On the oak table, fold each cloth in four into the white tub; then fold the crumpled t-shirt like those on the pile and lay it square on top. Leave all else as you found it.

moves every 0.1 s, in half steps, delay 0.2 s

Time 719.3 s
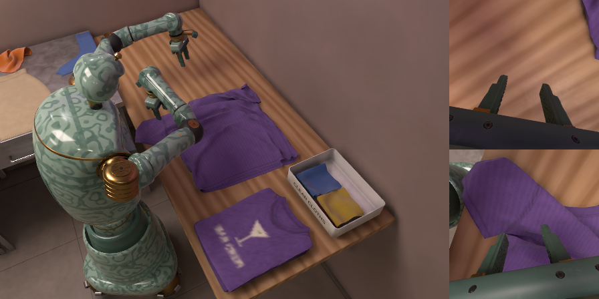C550 R421772531502600509532491594051e463733468 L443771621514599497473501404051e369723592

R500498500
hold
R498498499500500500500
R498498499
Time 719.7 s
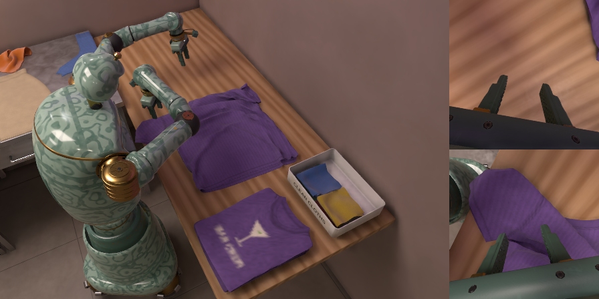C550 R418772532503600508527491596051e460726471 L443771622514599497475500403051e370722592

hold
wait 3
B500499494
B501498485
B502496474
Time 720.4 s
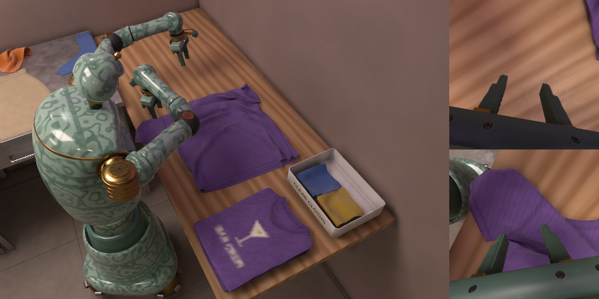C550 R418772532503600508526491596051e460726471 L443771622514599497475500403051e370722592

R501500498 B503494463
B503493453
B503492444
B503491435
